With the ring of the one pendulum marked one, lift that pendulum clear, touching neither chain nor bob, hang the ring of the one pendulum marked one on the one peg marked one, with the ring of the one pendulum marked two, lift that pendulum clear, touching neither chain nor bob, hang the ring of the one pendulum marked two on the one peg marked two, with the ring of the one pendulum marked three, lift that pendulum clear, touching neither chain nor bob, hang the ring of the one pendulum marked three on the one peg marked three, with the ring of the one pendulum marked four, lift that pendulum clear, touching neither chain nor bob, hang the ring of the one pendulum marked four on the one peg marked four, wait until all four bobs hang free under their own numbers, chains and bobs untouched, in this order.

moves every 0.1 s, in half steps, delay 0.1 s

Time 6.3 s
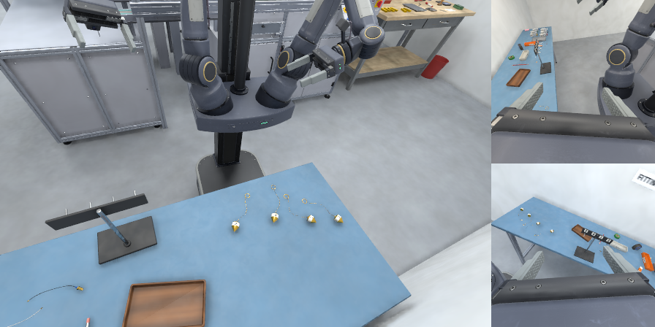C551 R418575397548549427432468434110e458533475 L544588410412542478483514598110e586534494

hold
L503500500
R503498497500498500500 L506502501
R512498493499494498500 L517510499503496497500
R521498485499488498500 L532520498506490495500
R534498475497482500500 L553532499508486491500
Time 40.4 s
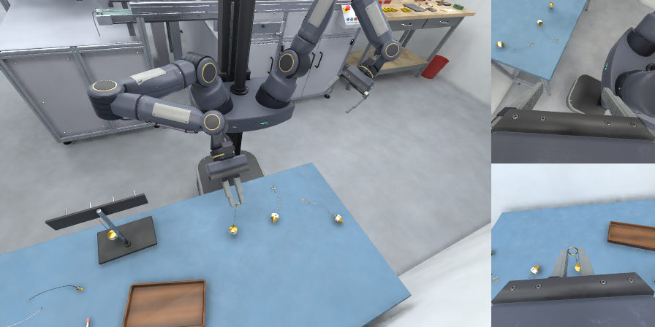C551 R506639325533558425409500459019e410606386 L597623432440573467440486579110e585534493

R478458508
R465462510
R447464514
R430470515
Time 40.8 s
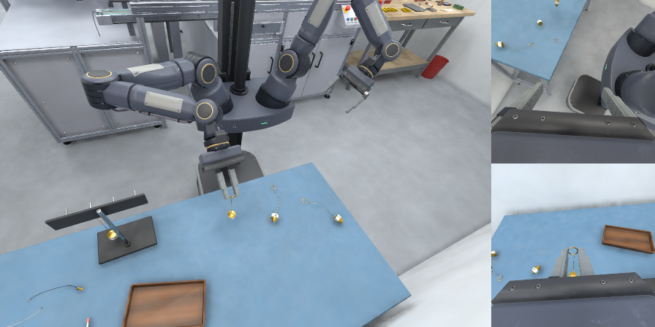C551 R499631327533558425409500459019e404600393 L597623432440573467440486579110e585534493

R414480521e438494579
R399488525
R388496526
R385502526
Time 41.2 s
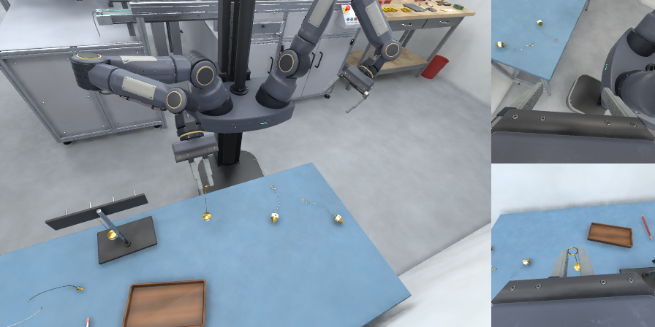C551 R478629331533558425409500459019e390598413 L597623432440573467440486579110e585534493

R384506522e453512617
R382508516e464518611
R391506508e474518595
R404504503e484520572
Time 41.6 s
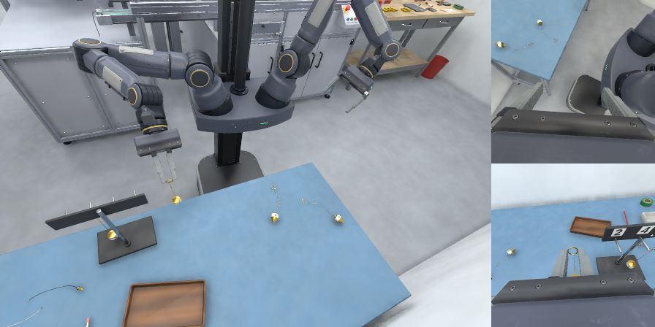C551 R454630334533558425409500459019e382601436 L597623432440573467440486579110e585534493

R418502497
R431502494
R448500490
R464500490
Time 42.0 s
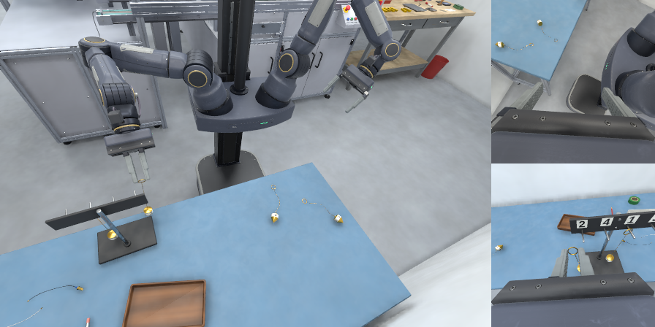C551 R439631333533558425409500459019e381605444 L597623432440573467440486579110e585534493

R481498492
R490498498
R497498500
hold
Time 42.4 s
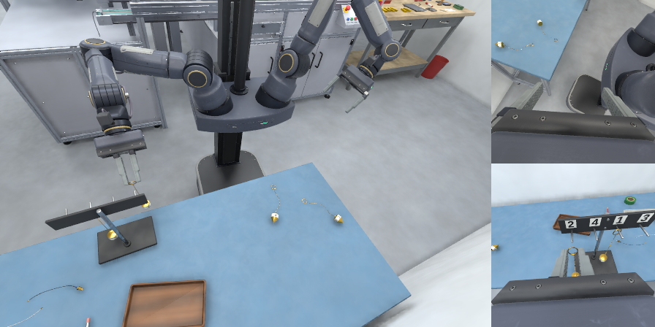C551 R436631331533558425409500459019e380606444 L597623432440573467440486579110e585534493

hold
hold
hold
R503498503
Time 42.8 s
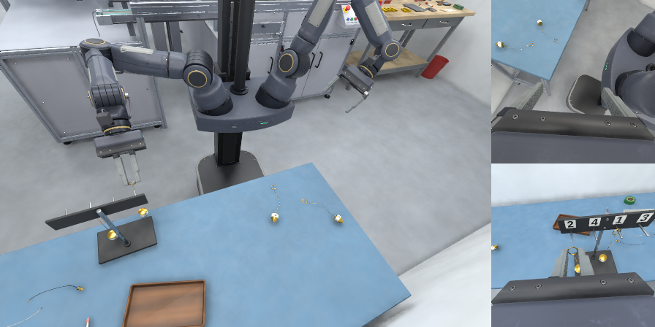C551 R436631331533558425409500459019e380606444 L597623432440573467440486579110e585534493

R504498502
hold
hold
hold
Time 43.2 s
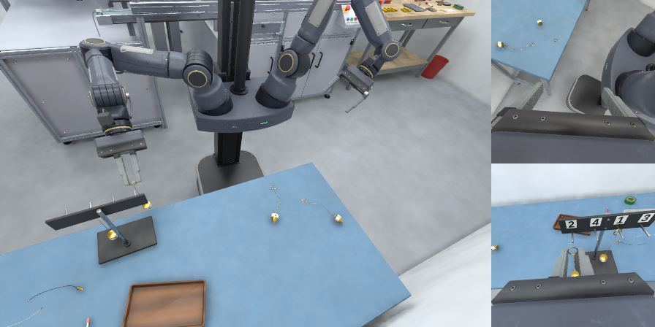C551 R437631331533558425409500459019e380606444 L597623432440573467440486578110e585534493

hold
hold
hold
hold
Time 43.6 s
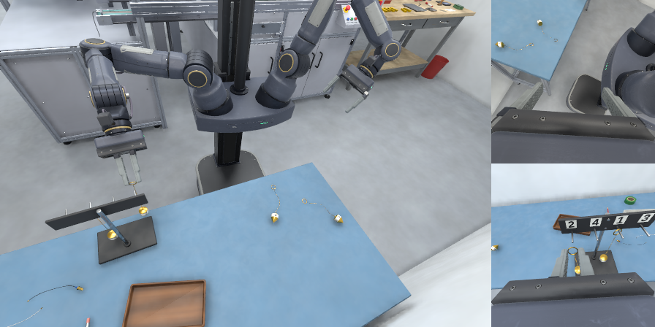C551 R437631331533558425409500459019e380606444 L597623432440573467440486578110e585534493

hold
hold
hold
R502500499
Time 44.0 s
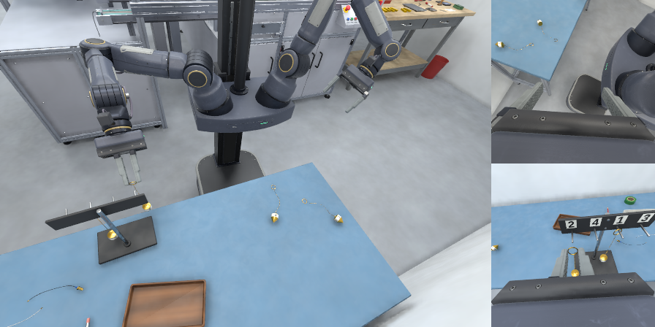C551 R437631331533558425409500459019e380606444 L597623432440573467440486578110e585534493

R503500495
R507500489
R509500485
R511502481
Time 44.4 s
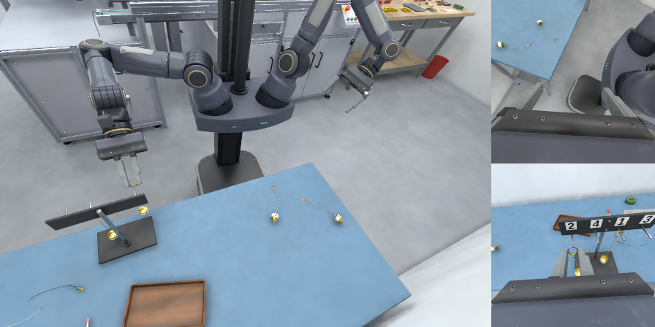C551 R438632329533558425409500459019e381606441 L597623432440573467440486578110e585534493

R511502478
R511502478
R509500480
R509500482
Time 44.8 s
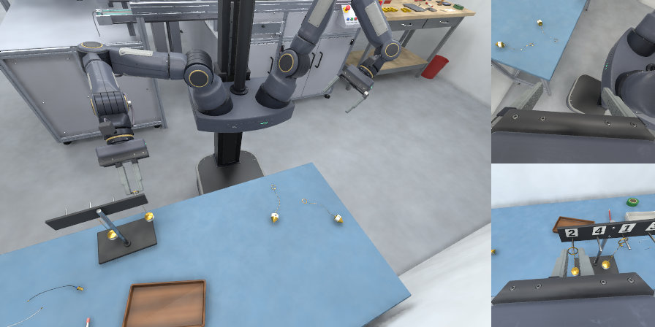C551 R440633324533558425409500459019e382605435 L597623432440573467440486578110e585534493

R507504487
R507508492
R502506499
R500502500
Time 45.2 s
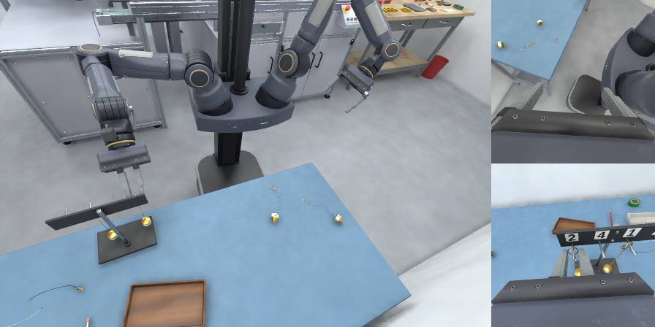C551 R441634322533558425409500459019e382606433 L597623432440573467440486578110e585534493

hold
hold
hold
hold
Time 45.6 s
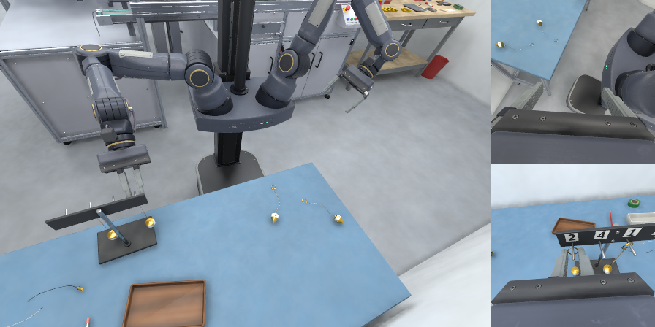C551 R441634322533557425409500459019e382606433 L597623432440573467440486578110e585534493

hold
hold
hold
hold
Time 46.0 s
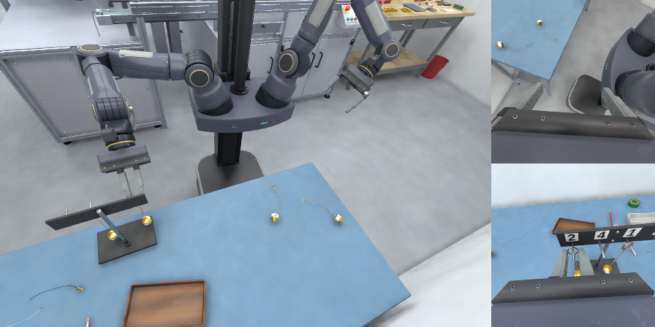C551 R441634322533557425409500459019e382606433 L597623432440573467440486578110e585534493

hold
hold
R501500502500500500514
hold
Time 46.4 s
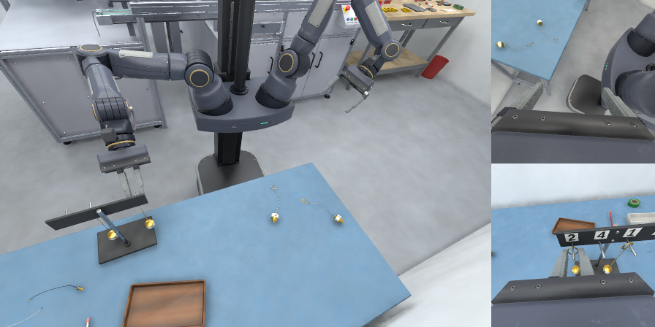C551 R441634322533557425409500459019e382606433 L597623432440573467440486579110e585534493

hold
hold
hold
hold
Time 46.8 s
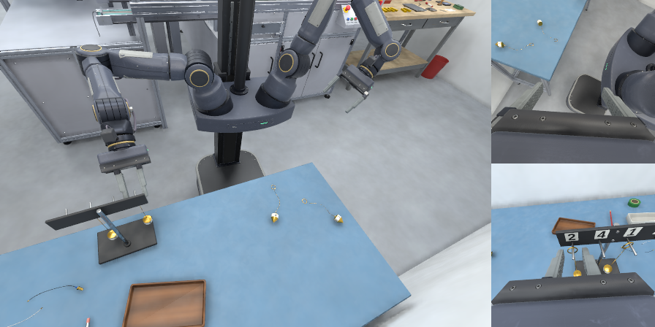C551 R441634322533557425409500459033e382606433 L597623432440573467440486578110e585534493

hold
hold
hold
hold
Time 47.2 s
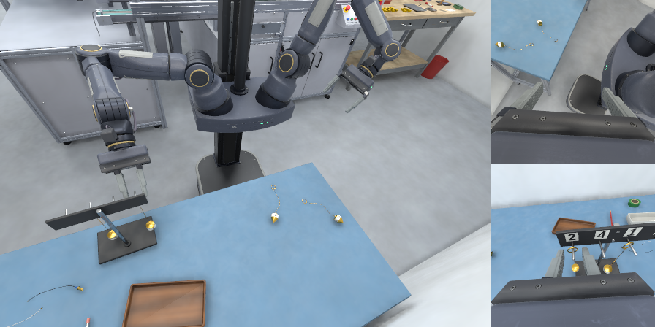C551 R441634322533557425409500459033e382606433 L597623432440573467440486578110e585534493

hold
R499498506
R496498511e498506510
R490494523e494506525
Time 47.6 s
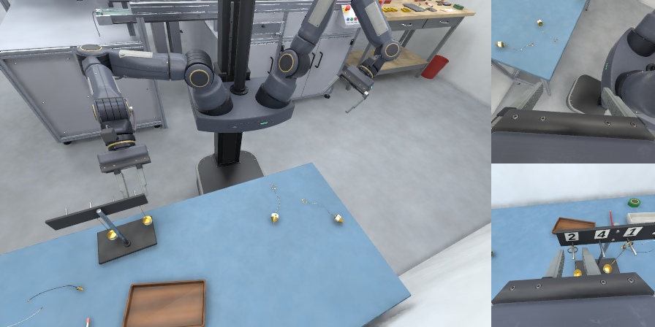C551 R441634322533557425409500459033e382606433 L597623432440573467440486578110e585534493

R488494533e495502532
R489492537500500503500e495496538
R492492538499496506500
R502494534499490511500
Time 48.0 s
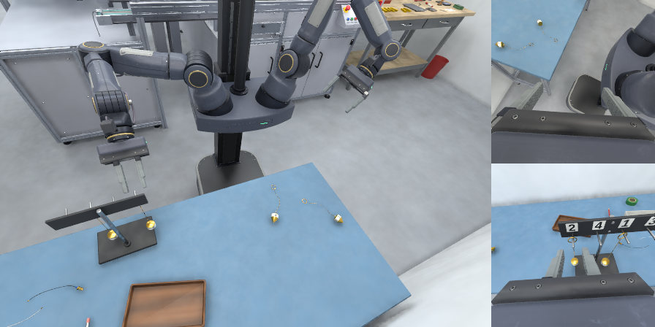C551 R438633329533558425409498459033e381606441 L597623432440573467440486578110e585534493

R519496526498482520500
R542498520497470531500
R565502517497460541500
R587506515495452548500
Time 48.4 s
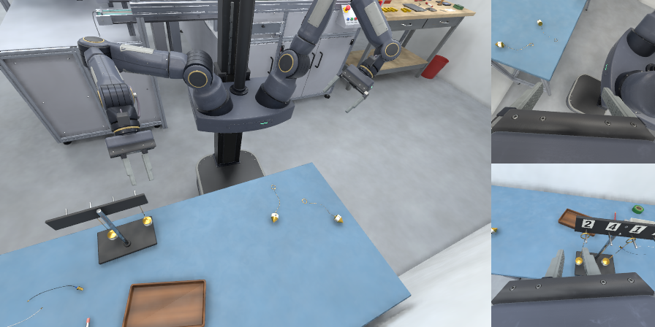C551 R446633334535563431422479442033e382601439 L597623432440573467440486578110e585534493

R603510517493446552493e522458426
R618516518493442552500e530464409
R626520519493440552500
R628526518493440549500
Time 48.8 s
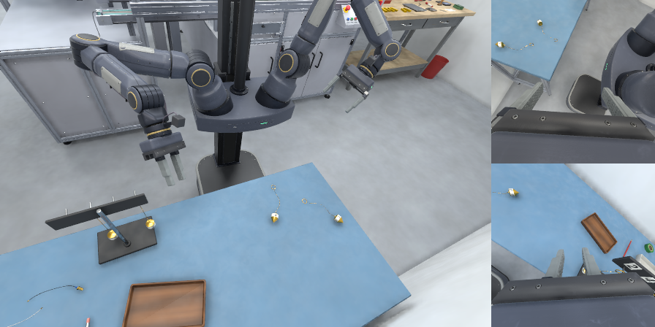C551 R470636338535573442465453419026e388592421 L597623432440573467440486578110e585534493

R632530520494436546500e568472383
R632534520494436543500e579488382
R632538520494434543500e592494382
R634542520494430543500e608500385
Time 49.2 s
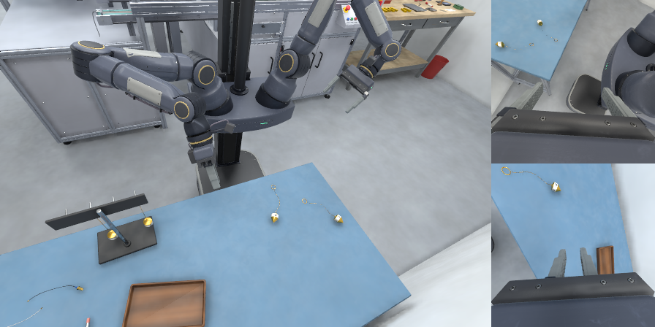C551 R498644341533582454522446419026e405588396 L597623432440573467440486578110e585534493

R636544522494430541500e619510393
R633542521495430538500e628518407
R633542521496428537500e640522418
R630544521498428535500e644526433
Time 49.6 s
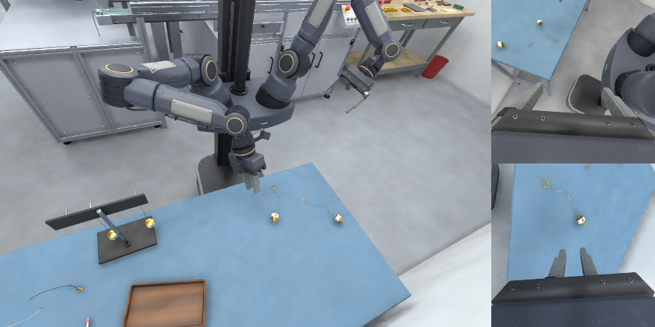C551 R523653345529589466568455442026e425590380 L597623432440573467440486578110e585534494

R627544521498428532500e643534448
R622544520500424531500
R613546519500422528500
R601546516501422527500
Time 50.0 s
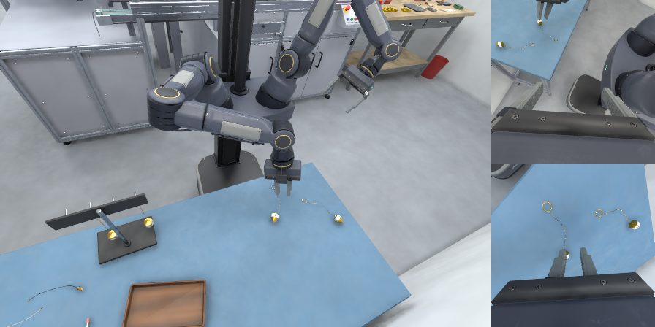C551 R553664350520596481598479496026e463598368 L597623432440573467440486578110e585534494

R587544515501422527500
R573540513503420526500
R558536512505420522500e594538514
R542530510508426519500e578540517
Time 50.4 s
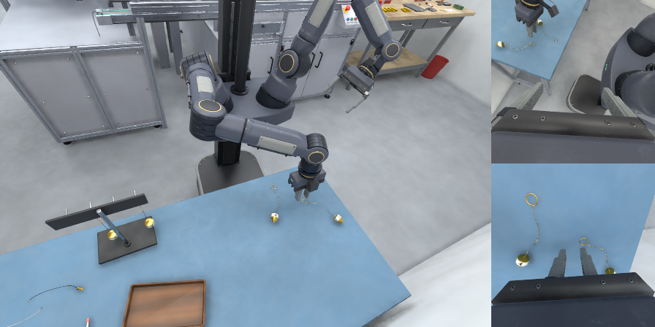C551 R569673353509599493586496550026e486606370 L598623432440573467440486578110e585534494

R528522509508436517500e566526518
R518516506504450512500e547516516
R510510502503464507500
R503504503504478505500
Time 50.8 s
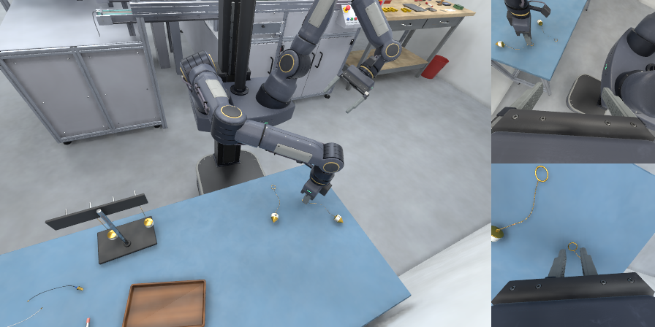C551 R573677354501600499561500579026e497610373 L598623432440573467440486578110e585534494

R500500503501490502500
hold
R497498500
hold
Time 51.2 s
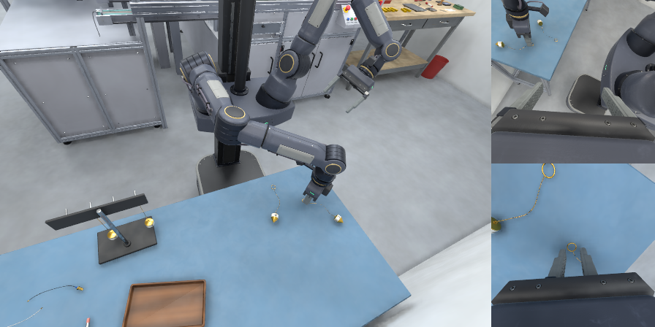C551 R574678354500600500558500582026e498611373 L598623432440573467440486579110e585534494

hold
hold
hold
R496498501
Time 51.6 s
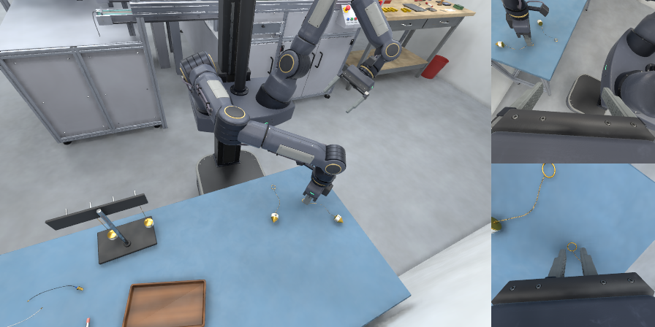C551 R574678354500600500558500582026e498611373 L598623432440573467440486578110e585534494

hold
R496498501
hold
hold
